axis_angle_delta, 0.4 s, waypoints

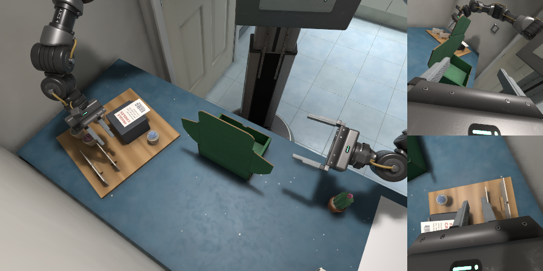R 510 -565 143, 33 46 -83, 81 -59 -1, 29. L 493 47 236, -34 -94 -7, -88 29 38, 110. Base. Camera 874 -157 857, -49 -10 -86, -13 99 -4

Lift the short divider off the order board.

right position: 2.3 -2.5 -3.7; rotation: -0.86 -0.49 -0.12 0.8; gripper: 2.2
left position: 0.0 0.0 0.0; rotation: -0.83 -0.10 -0.54 0.1
base: 0.0 0.0 0.0
